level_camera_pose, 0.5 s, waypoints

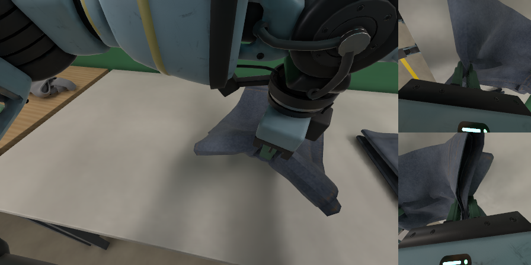R 235 233 388, -10 98 -16, 52 18 83, 17. L 127 231 187, 9 98 15, 53 -18 83, 10. Base. Head 10 45. Camera 1224, 0 71 71, 100 0 0
R559558347490598484552518583017 L532558297509598515553482583010 B500500500 E500500

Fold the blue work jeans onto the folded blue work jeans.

R559558347490598485552518584010 L532557297509598515552483583005 B495484506
